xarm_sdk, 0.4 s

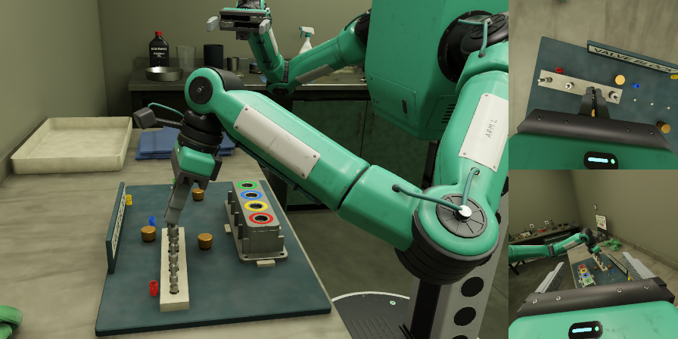R 496 -92 362, 32 94 -13, 95 -32 1, 110. L 643 298 95, 34 4 -94, 10 -100 -1, 6. Camera 624 942 424, -16 -92 -36, -99 16 3
right.set_servo_cartesian([496.3, -91.7, 362.2, 174.1, -82.5, 77.3])
right.set_gripper_position(850)
left.set_servo_cartesian([643.4, 297.8, 95.3, -179.4, -20.0, 5.2])
left.set_gripper_position(45)

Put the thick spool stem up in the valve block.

right.set_servo_cartesian([495.8, -91.8, 362.4, 173.6, -82.5, 77.8])
left.set_servo_cartesian([586.3, 292.5, 157.8, -179.4, -20.1, 5.3])
left.set_gripper_position(0)
